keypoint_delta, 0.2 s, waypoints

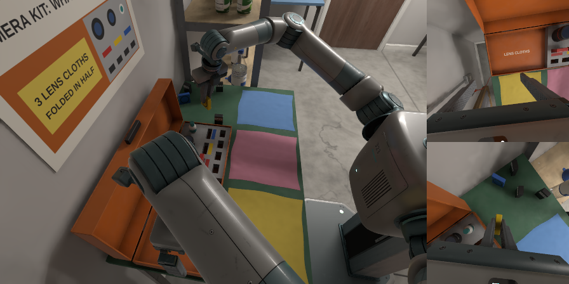R -43 578 728, -15 97 21, 81 0 58, 15. L -62 484 153, 0 100 0, 16 0 99, 128. Base. Camera 1503, -1 76 65, 100 2 0

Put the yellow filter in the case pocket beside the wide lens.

R507496471512501513510501497 L500500500500500500500500500 B500500500
